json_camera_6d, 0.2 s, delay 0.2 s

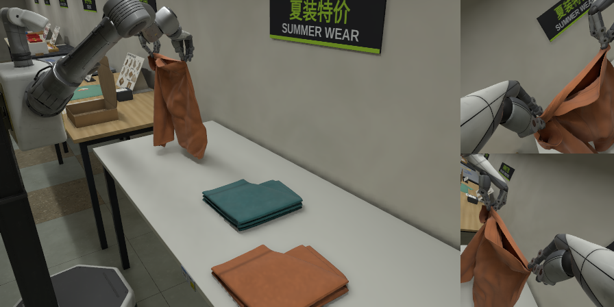R -195 -397 1645, 12 79 60, 32 -60 73, 0, tips 20 59 129, 31 62 138, 5 46 130, -11 49 129. L -362 -472 1857, 26 85 46, -90 39 -21, 0, tips 17 -42 135, 26 -58 137, 6 -56 135, -11 -51 132. Base. Camera 1587, -4 -92 -40
{"right": {"position": [-0.195, -0.397, 1.645], "rotation": [-0.939, -0.110, 0.326, 0.324, -0.603, 0.729], "gripper": 0.000, "thumb": [0.020, 0.059, 0.129], "index": [0.031, 0.062, 0.138], "middle": [0.005, 0.046, 0.130], "ring": [-0.011, 0.049, 0.129]}, "left": {"position": [-0.362, -0.472, 1.857], "rotation": [0.354, 0.361, -0.863, -0.899, 0.387, -0.207], "gripper": 0.000, "thumb": [0.017, -0.042, 0.135], "index": [0.026, -0.058, 0.137], "middle": [0.006, -0.056, 0.135], "ring": [-0.011, -0.051, 0.132]}, "base": [0.000, 0.000, 0.000]}

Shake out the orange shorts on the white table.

{"right": {"position": [-0.194, -0.446, 1.628], "rotation": [-0.942, -0.098, 0.320, 0.311, -0.610, 0.729], "gripper": 0.000, "thumb": [0.022, 0.079, 0.117], "index": [0.019, 0.031, 0.125], "middle": [0.005, 0.045, 0.130], "ring": [-0.011, 0.049, 0.129]}, "left": {"position": [-0.365, -0.533, 1.846], "rotation": [0.351, 0.364, -0.863, -0.894, 0.405, -0.193], "gripper": 0.000, "thumb": [0.022, -0.079, 0.115], "index": [0.019, -0.032, 0.125], "middle": [0.005, -0.045, 0.130], "ring": [-0.011, -0.052, 0.132]}, "base": [0.000, 0.000, 0.000]}
